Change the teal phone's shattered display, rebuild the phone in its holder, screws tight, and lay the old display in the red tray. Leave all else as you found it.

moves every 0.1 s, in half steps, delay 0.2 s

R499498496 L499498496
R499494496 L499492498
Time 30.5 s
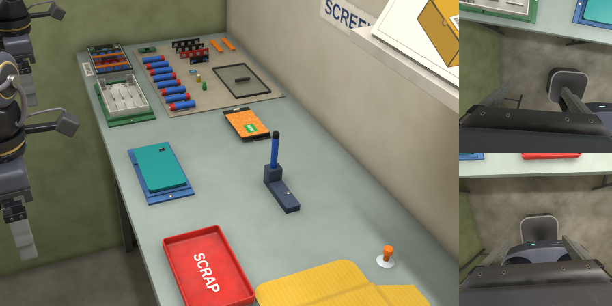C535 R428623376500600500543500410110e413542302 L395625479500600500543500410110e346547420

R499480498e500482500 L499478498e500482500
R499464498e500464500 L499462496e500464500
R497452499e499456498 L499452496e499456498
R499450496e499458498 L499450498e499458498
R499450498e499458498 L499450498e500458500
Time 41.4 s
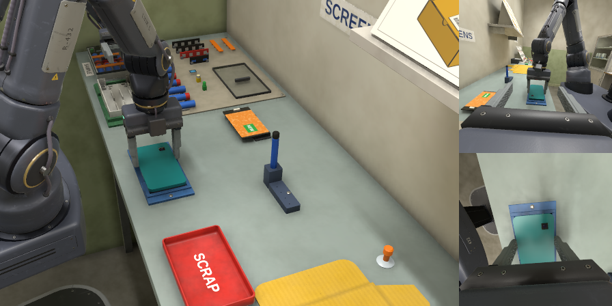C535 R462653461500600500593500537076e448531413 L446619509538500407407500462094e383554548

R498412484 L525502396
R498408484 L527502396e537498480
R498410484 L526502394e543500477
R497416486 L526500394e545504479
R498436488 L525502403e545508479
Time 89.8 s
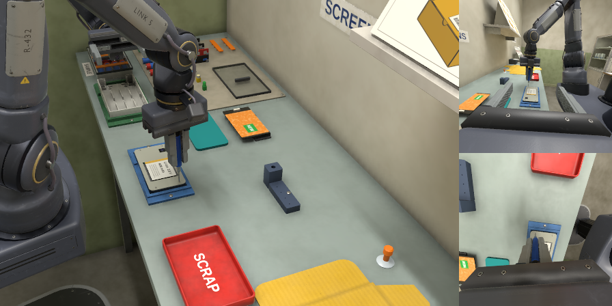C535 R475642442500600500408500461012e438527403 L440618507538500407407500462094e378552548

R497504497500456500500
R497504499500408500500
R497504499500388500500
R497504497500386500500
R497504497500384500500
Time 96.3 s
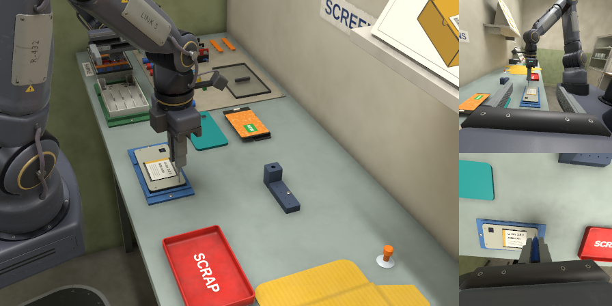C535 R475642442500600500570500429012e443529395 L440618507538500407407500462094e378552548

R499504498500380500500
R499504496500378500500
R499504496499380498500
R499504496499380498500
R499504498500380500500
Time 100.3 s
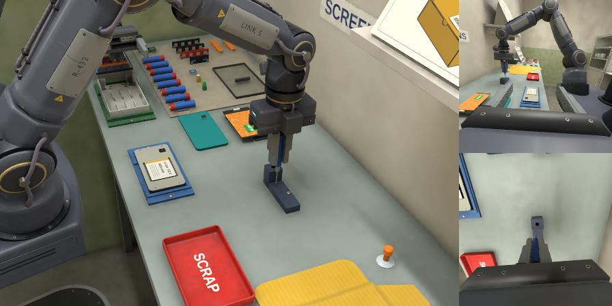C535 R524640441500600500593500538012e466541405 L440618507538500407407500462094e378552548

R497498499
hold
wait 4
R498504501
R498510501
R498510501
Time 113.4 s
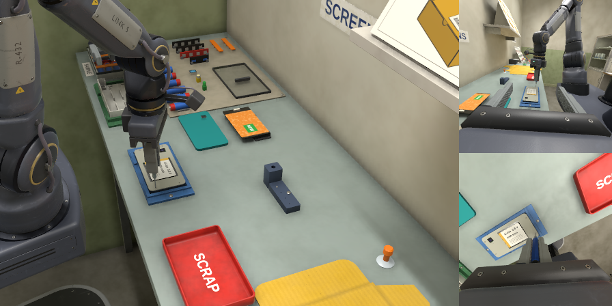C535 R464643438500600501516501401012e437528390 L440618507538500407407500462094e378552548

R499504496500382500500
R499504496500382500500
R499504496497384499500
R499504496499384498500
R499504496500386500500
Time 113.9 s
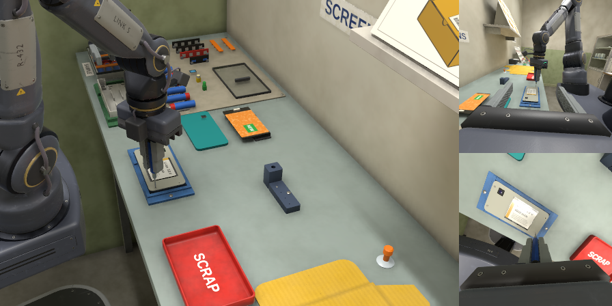C535 R464643438500600501594500467012e438529389 L440618507538500407407500462094e378552548

R499504496500386500500
R499504498497386499500
R499504498499386498500
R499504496500384500500
R499504496500384500500
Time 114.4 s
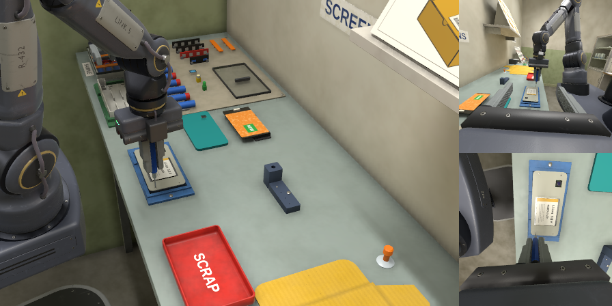C535 R464643438500600500575500567012e438529389 L440618507538500407407500462094e378552548

R499504498499384498500
R499504498499394498500
R499504498500432500500
R499504498500474500500
hold
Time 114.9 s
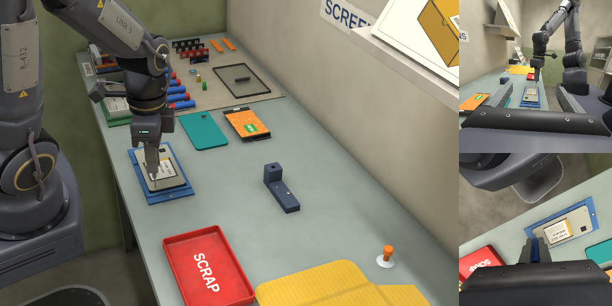C535 R464643438500600500484500599012e439529388 L440618507538500407407500462094e378552548

hold
R499500496
R499496496500508500500
R499496498500548500500
R499496498500590500500
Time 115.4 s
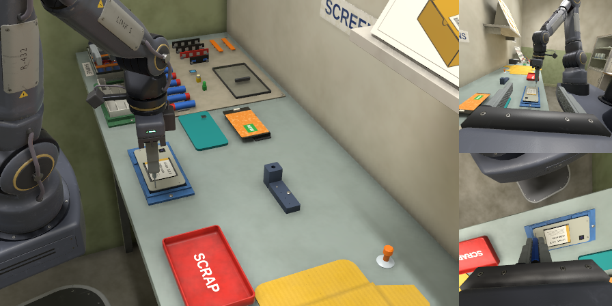C535 R464643438500600500482500598012e439529388 L440618507538500407407500462094e378552548

R499498498500608500500
R497498499500610500500
R497498499500612500500
R499500498500610500500
R499500498500612500500
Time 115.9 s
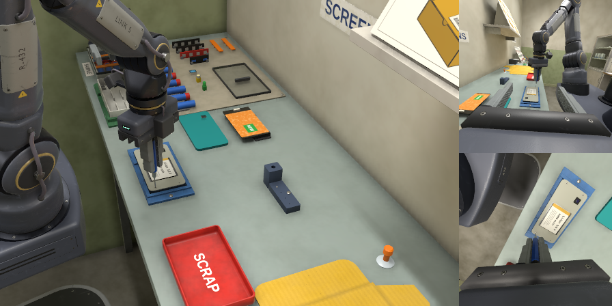C535 R464642438500600500571500571012e438529388 L440618507538500407407500462094e378552548

R499500498500612500500e495498508
R497498499500614500500
R498498501500614500500
R499500498500612500500
R499500498500614500500
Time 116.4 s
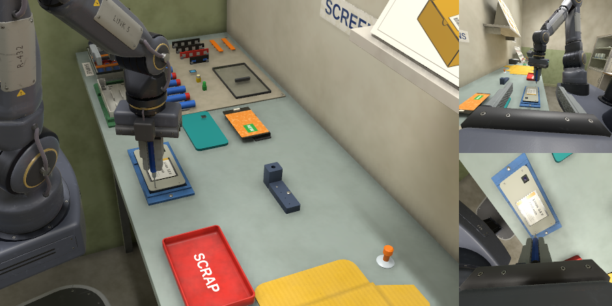C535 R464642438500600500596500472012e437529389 L440618507538500407407500462094e378552548

R497498499500614500500
R497498499500612500500
R499500498500612500500
R499500498500612500500
R498498501502612499500
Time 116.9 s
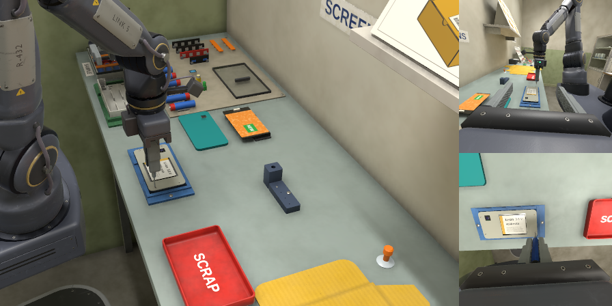C535 R464642438500600500522500402012e437528389 L440618507538500407407500462094e378552548

R497498499502612499500
R499500498500610500500
R499500498500614500500
R500498500500614500500
R497498499500604500500
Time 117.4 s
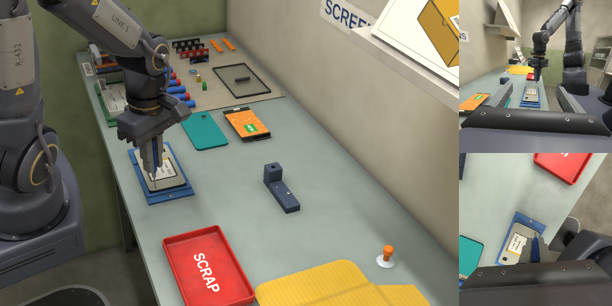C535 R464642438500600500425500434012e436528390 L440618507538500407407500462094e378552548

R497504499500566500500
R499506498500514500500
R499504498500456500500
R499504498500410500500
R499504498500388500500
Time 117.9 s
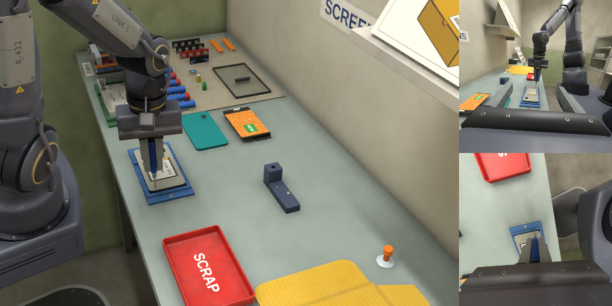C535 R464643438500600500406500465012e436528391 L440618507538500407407500462094e378552548

R499504498500386500500
R497504497500386500500
R497504497500384500500
R497504497500384500500
R499504496500384500500
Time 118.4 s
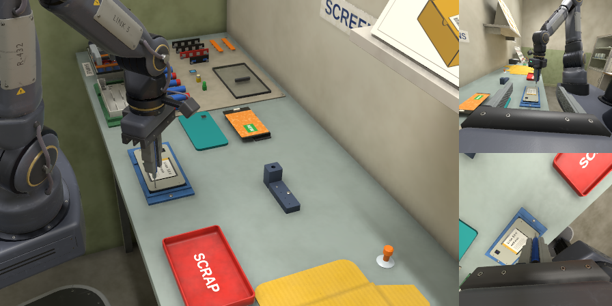C535 R464643438500600500483500401012e437528390 L440618507538500407407500462094e378552548

R499504496500386500500
R499504496500386500500
R497504499498384501500
R497504499497386499500
R499504496500386500500
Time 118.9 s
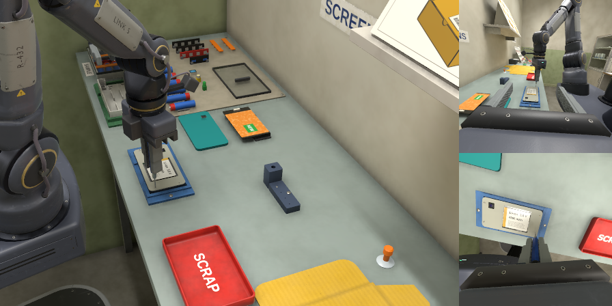C535 R464643438500600500579500439012e438529389 L440618507538500407407500462094e378552548

R499504496500384500500
R499504496500384500500
R499504496499384498500
R499504496499386498500
R499504496499384498500
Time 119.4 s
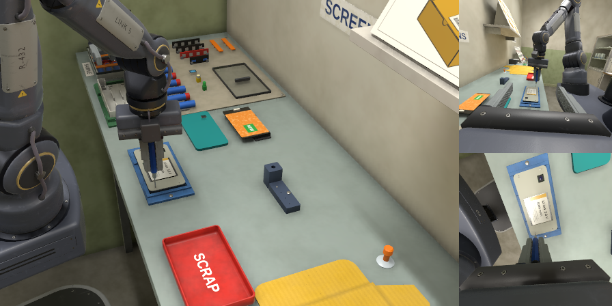C535 R464643438500600501592500539012e438529388 L440618507538500407407500462094e378552548

R499504498498386501500
R499504498498384501500
R499504496500386500500e500498506
R499504496501392497500
R499504498499434498500
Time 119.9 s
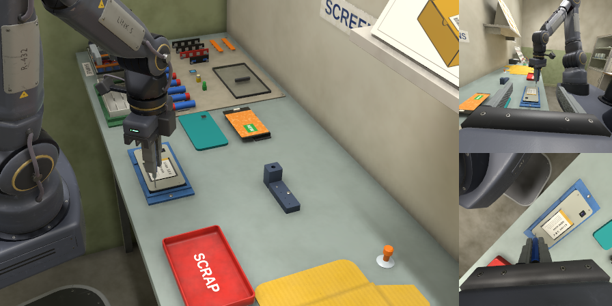C535 R464643438499600500508500600012e439529388 L440618507538500407407500462094e378552548

R499504498
R499504498500494500500
hold
hold
R499500498
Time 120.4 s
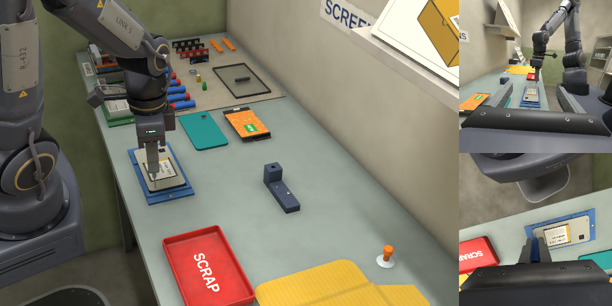C535 R464643438500600500479500598012e439529388 L440618507538500407407500462094e378552548

R499496496500508500500
R499496496500546500500
R499496498500588500500
R498498501500608500500
R498498501500612500500
R499500498500614500500
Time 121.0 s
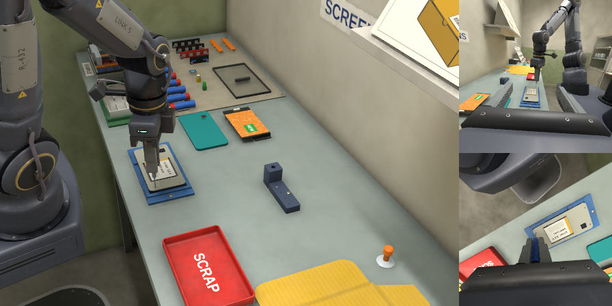C535 R464642438500600500524500597012e438529388 L440618507538500407407500462094e378552548

R499500496500612500500
R499500498500614500500
R499498498500612500500
R497498499500612500500
R497498499500614500500
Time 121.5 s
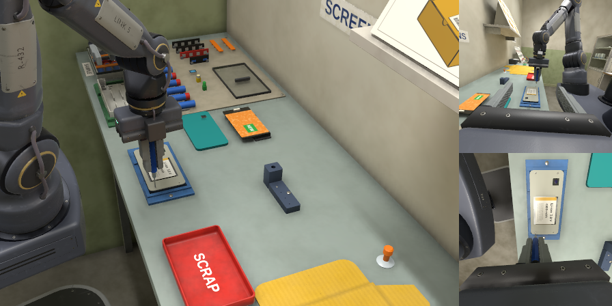C535 R464642438500600500597500525012e438529388 L440618507538500407407500462094e378552548

R499500498500612500500
R500500500500614500500
R498500501500612500500
R497498499500612500500
R497498499502612499500
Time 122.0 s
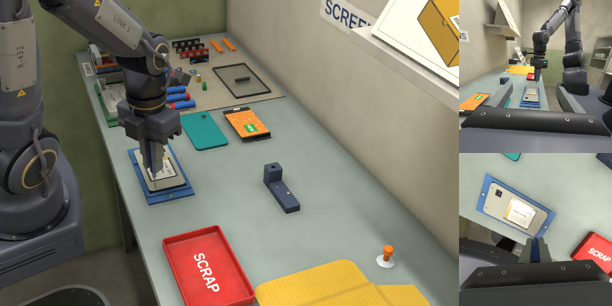C535 R464642438500600500568500427012e437529389 L440618507538500407407500462094e378552548

R499500498502614499500
R499500498500614500500
R497498499501614502500
R497498499500612500500
R499500498500614500500
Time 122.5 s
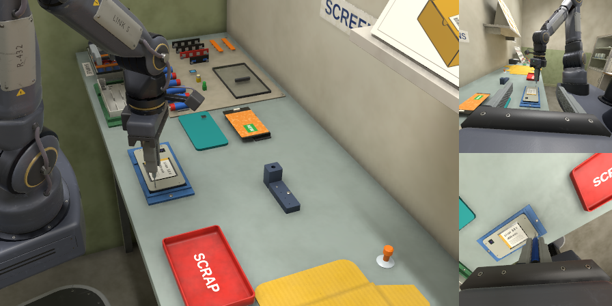C535 R464642438500600500469500405012e437528389 L440618507538500407407500462094e378552548

R499500498500612500500
R500500500500604500500
R499502498500562500500
R497504499502512499500
R497504499501456497500
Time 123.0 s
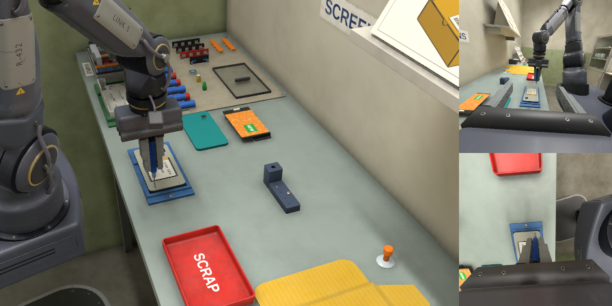C535 R464642438500600500403500475012e437528390 L440618507538500407407500462094e378552548

R497504499500410500500
R499504498498390501500
R497504499500388500500
R497504497500384500500
R497504497500384500500
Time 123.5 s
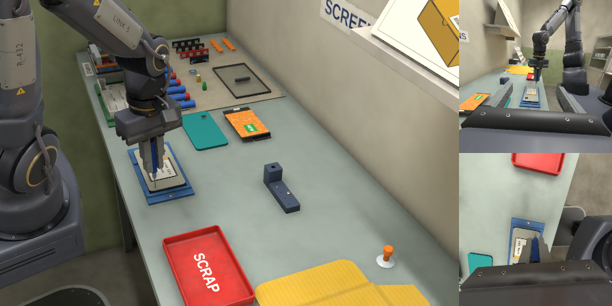C535 R464643438500600500435500424012e437528389 L440618507538500407407500462094e378552548

R497504497500384500500
R497504497498384501500
R499504496498386501500
R499504496498386501500
R499504496500384500500
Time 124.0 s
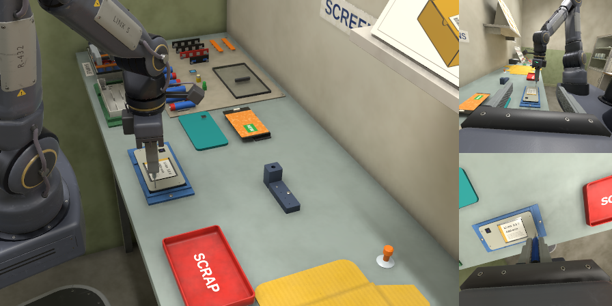C535 R464643438501600500536500407012e438529389 L440618507538500407407500462094e378552548

R499504496500386500500
R499504496498384501500
R499504496497386499500
R499504496499386498500
R499504496500384500500
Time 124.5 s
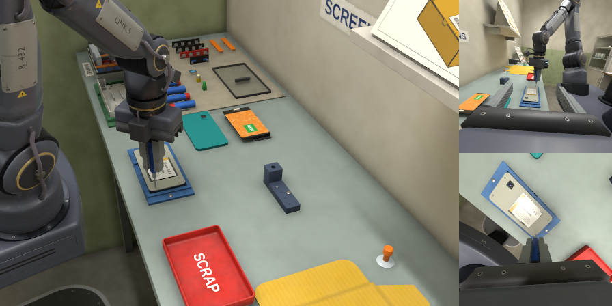C535 R464643438500600500599500487012e438529388 L440618507538500407407500462094e378552548

R499504496498386501500
R499504496499386498500
R499504496499384498500
R499504496499386498500e501500508
R499504498498386501500
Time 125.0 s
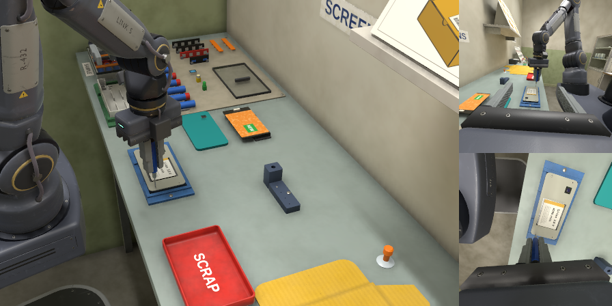C535 R464643438500600501558499581012e439529387 L440618507538500407407500462094e378552548

R499504498500394500500
R499504496500434500500
hold
hold
R499504498500498500500
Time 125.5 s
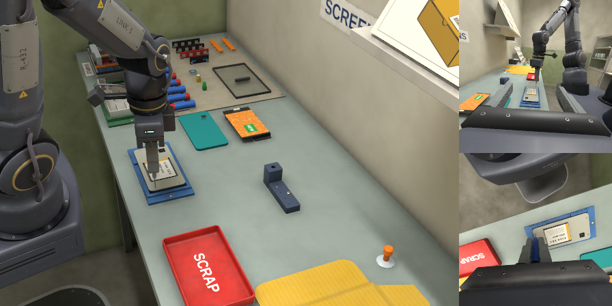C535 R464643438500600500480500598012e439529388 L440618507538500407407500462094e378552548

hold
hold
R499500496
R499496496500508500500
R499496498500546500500
R497498499500588500500
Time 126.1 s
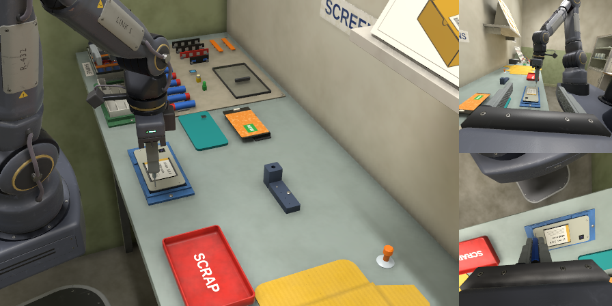C535 R464642438500600500482500598012e439529387 L440618507538500407407500462094e378552548

R497498499500608500500
R499498498500614500500
R499498498500612500500
R498500501500610500500
R497500499500612500500
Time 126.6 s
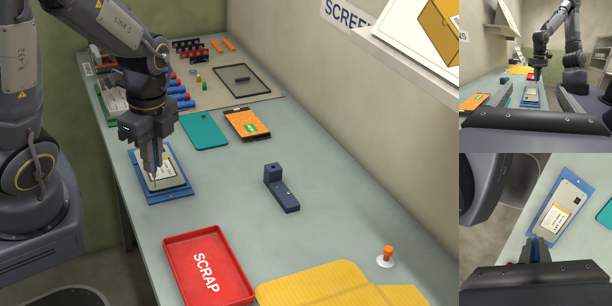C535 R464642438500600500571500570012e438529387 L440618507538500407407500462094e378552548

R499500498500614500500
R499498498500610500500
R499498498500614500500
R497500499500612500500
R497500499500612500500
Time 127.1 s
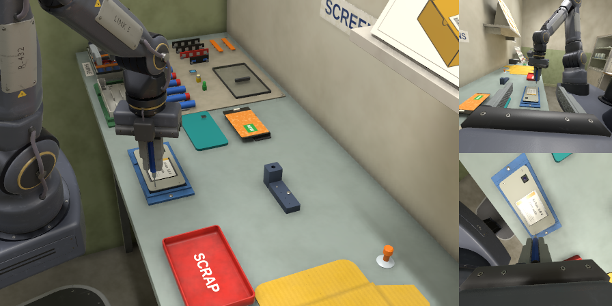C535 R464642438500600500596500472012e438529388 L440618507538500407407500462094e378552548

R497498499500612500500
R499498498500612500500
R499500498502612499500
R498500501502612499500
R498498501500612500500
